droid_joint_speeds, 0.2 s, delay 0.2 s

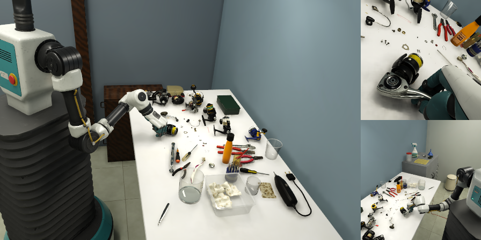R joints 0 9 111 -26 -93 68, 383 -364 14, 3 1 -100, 34 -94 0, 0, tips 15 53 118, 23 48 124, 5 40 118, -10 41 57, -22 41 52. Torso joints 306. Camera -636 -1075 877, 73 43 -53, 54 -84 8

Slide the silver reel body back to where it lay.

[-0.25, 0.53, 0.18, 0.73, 0.48, -0.43, 1.00, 0.000, 0.017, -0.005, -0.003, -0.012, -0.002, 0.000, -0.009, -0.004, -0.005, 0.005, -0.004, 0.000, 0.000, 0.000, 0.000]
